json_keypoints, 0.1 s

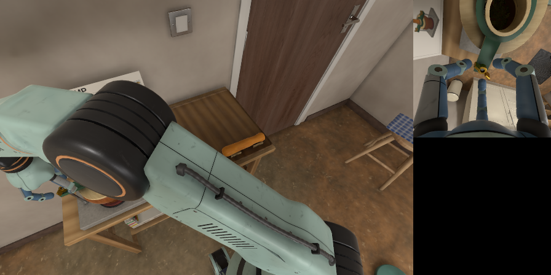R 384 490 175, -1 0 -100, -99 10 1, 45, tips 0 -30 146, 27 15 147, -27 15 147. Base. Camera 39 183 706, 54 -22 -82, -38 -93 0
{"arm": {"points": [385.0, 490.1, 294.7, 416.6, 486.7, 174.5, 351.7, 493.5, 175.0], "thumb": [0.0, -30.1, 146.2], "index": [26.8, 15.2, 146.6], "middle": [-26.8, 15.3, 146.6]}, "base": [0.0, 0.0, 0.000]}

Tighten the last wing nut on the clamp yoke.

{"arm": {"points": [384.9, 490.2, 294.6, 406.2, 491.6, 174.4, 362.0, 488.6, 174.7], "thumb": [0.0, -19.3, 146.2], "index": [16.6, 9.6, 146.6], "middle": [-16.6, 9.2, 146.6]}, "base": [0.0, 0.1, 0.000]}
